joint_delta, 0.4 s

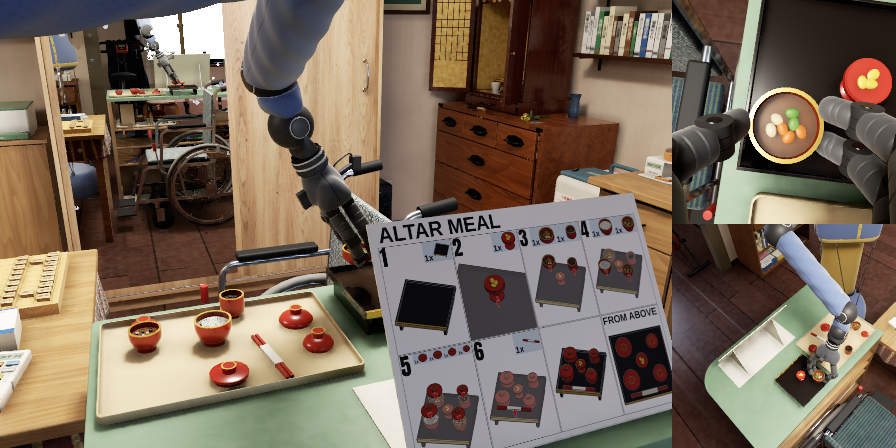R joints 102 15 -124 72 -66 -7 -85, 1027 -175 106, 37 -28 -89, -60 -80 0, 50, tips 0 -36 176, 15 36 178, -15 36 178. Torso joints 692. Base. Camera 117 -639 502, 83 46 -33, 48 -87 0

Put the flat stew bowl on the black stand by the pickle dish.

R508539506555517476463485t500507499i500494499m500493499 B500500500
